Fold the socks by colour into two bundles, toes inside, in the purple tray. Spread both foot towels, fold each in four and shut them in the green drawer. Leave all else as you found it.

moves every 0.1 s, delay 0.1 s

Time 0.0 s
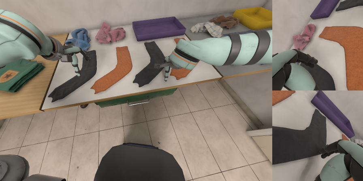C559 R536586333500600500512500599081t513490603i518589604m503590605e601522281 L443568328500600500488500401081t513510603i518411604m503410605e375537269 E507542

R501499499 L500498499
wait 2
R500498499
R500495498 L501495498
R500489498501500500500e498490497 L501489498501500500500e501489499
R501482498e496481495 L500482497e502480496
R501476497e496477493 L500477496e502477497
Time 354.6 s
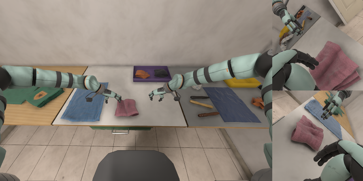C549 R535624344499600500403499525039t513513604i517565605m503566605e592529304 L463625341500600500400500490075t513504605i517417605m504417605e394538300 E500545

L494500499 B506541499
B507549499
B508555500
B509559500
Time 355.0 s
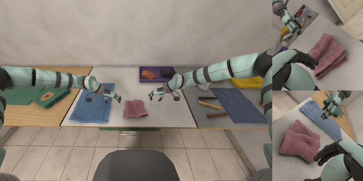C549 R535624344500600500403500525039t513513604i517565605m503566605e592529304 L463626341500600500401500490075t513504605i517417605m504417605e394538301 E500545

B509563500
B509566500
B510566500
B510565500
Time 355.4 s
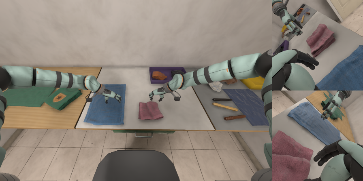C549 R535624343500600500403500525039t513513604i517565605m503566605e592529304 L463626341500600500400500490075t513504605i517417605m504417605e394538301 E500545

B509562500
B508559499
B507554499
B507547500
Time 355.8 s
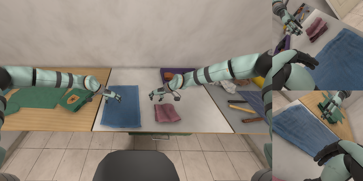C549 R536624343500600500403500525039t513513604i517565605m503566605e594529303 L464626340501600500401501490075t513504605i517417605m504417605e396538300 E500545

B506539500
B504530500
B503522500
B502512500
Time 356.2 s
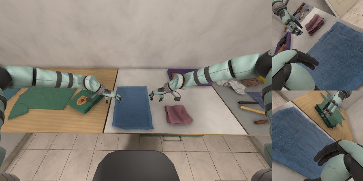C549 R536624343500600500403500525039t513513604i517565605m503566605e597529303 L464626340501600500401501490075t513504605i517417605m504417605e399538300 E500545

hold
hold
B500500500
R500498499 L500498499
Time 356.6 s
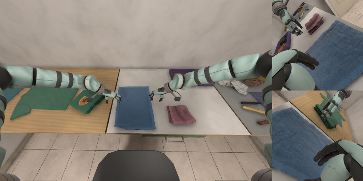C549 R536624343500600500403500525039t513513604i517565605m503566605e596529303 L464625340500600500400500490075t513504605i517417605m504417605e398538300 E500545

R497497499e499501501 Le499502500
Re500502500 L498498499e498503500
Re501503500 L499498499e497504500
Re501502499 Le498504500
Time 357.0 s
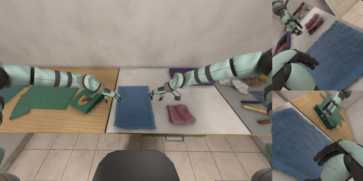C549 R535620342500600500403500525039t513513604i517565605m503566605e597526302 L464622339500600500401500490075t513504605i517417605m504417605e398536299 E500545

Re502502499 Le497505500
R501497499e502503499 Le496505500
Re501504499 Le496506500
Re502505498 Le496508499
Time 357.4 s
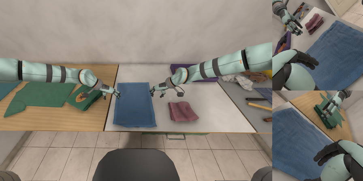C551 R535613339500600500403500525039t513513604i517565605m503566605e597520298 L463614336500600500401500490075t513504605i517417605m504417605e395530295 E500545

Re502505498 Le496509499
Re501505498 Le496508499
R500498499e501505498 Le497508499
Re501506499 Le497509500
